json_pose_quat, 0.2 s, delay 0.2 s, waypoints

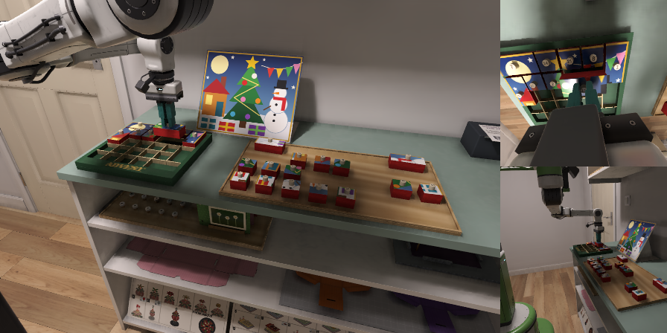R 682 236 91, -1 0 -100, 8 -100 0, 12. Base. Camera -86 -238 467, 82 23 -52, 27 -96 0
{"arm": {"position": [0.682, 0.236, 0.091], "rotation": [0.001, -0.999, -0.039, 0.003], "gripper": 0.012}, "base": [0.000, 0.000, 0.000]}

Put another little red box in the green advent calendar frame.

{"arm": {"position": [0.683, 0.236, 0.060], "rotation": [0.001, -0.999, -0.040, 0.003], "gripper": 0.000}}
